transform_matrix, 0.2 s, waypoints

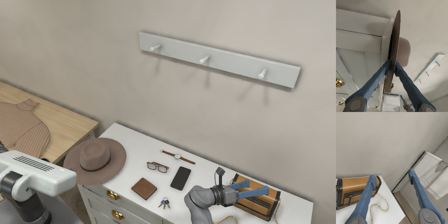R 664 -374 335, 86 -49 -14, -31 -72 62, 100. L 302 508 17, 99 -12 1, -1 0 100, 3. Camera -10 -525 1201, 58 52 -63, 67 -74 0
right matrix: 0.407 -0.313 0.858 0.664 0.486 -0.721 -0.494 -0.374 0.773 0.618 -0.141 0.335; gripper: 0.100
left matrix: 0.124 -0.012 0.992 0.302 0.992 0.000 -0.124 0.508 0.002 1.000 0.012 0.017; gripper: 0.003

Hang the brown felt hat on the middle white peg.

left matrix: 0.132 -0.038 0.991 0.306 0.991 -0.011 -0.133 0.502 0.016 0.999 0.036 0.065; gripper: 0.000
